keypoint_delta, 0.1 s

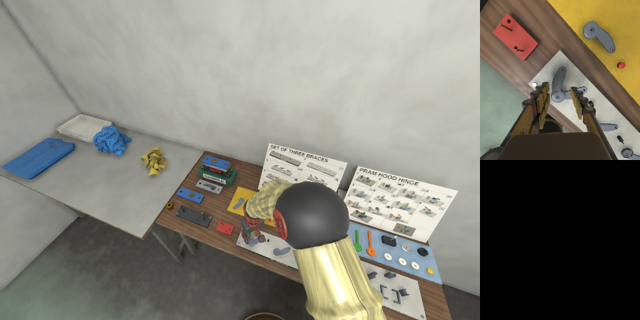R 55 910 340, 0 100 0, 90 0 44, 44. Base. Camera 975, 0 73 68, 100 0 0

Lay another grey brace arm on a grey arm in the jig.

R491494549493500518502500492 B500500500
